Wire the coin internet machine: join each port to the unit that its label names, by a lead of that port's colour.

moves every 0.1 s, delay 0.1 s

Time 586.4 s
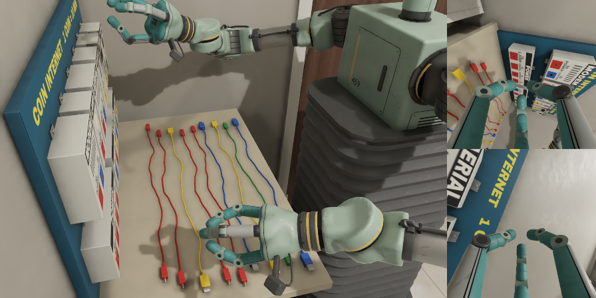C535 R444545437428462442535408516022t500481646i516510647m484509647e502595534 L492614353406529519465426442021t500519646i516491646m484491646e610579312

R508527494525512493500 L481511505505488491500
R508528494526510494500 L483510506505488491500
R507527494526508494500 L484509506504488491500
R507527496527506495500 L486508506504488491500
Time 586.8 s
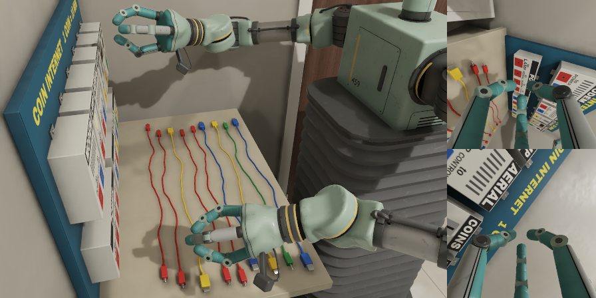C535 R446554435419482445529405488022t500481646i516510647m484509647e500588534 L486618354407537510467433434021t500519646i516491646m484491646e600580313

R507527498527505495500e496473496 L487507506504488490500
R507527500527504495500 L489506507504488490500
R505522502522503496500 L492504506503490492500
R503513502515502497500
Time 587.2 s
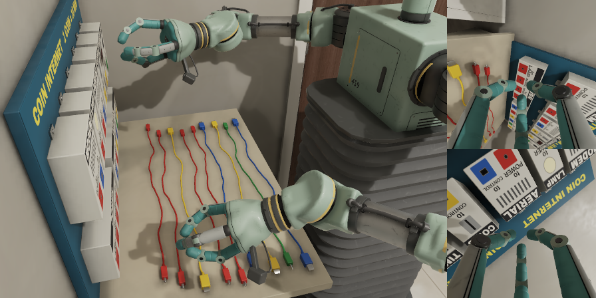C535 R447564433415501447524411461022t500481646i516510647m484509647e499580533 L482621355411545500469440427021t500519646i516491646m484491646e592580315

hold
L500499502
hold
hold
